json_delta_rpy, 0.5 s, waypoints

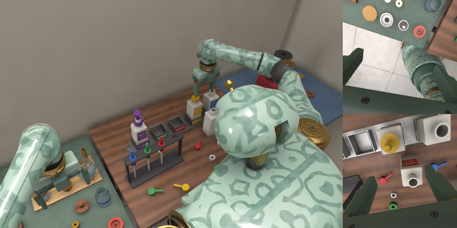R 559 -341 230, 1 0 -100, -10 -99 0, 75. L 388 339 329, 0 0 -100, -1 -100 0, 110. Base. Camera -65 345 993, 55 -44 -71, -61 -79 2

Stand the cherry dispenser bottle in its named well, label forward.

{"right": {"position": {"x": -42.7, "y": -8.0, "z": -26.0}, "rotation": {"roll": -0.2, "pitch": 0.0, "yaw": 58.8}}, "left": {"position": {"x": 0.1, "y": 0.5, "z": 0.3}, "rotation": {"roll": 0.2, "pitch": -0.2, "yaw": 0.5}}, "base": {"forward": 0.4, "left": 0.1, "turn_left": 0.0}}
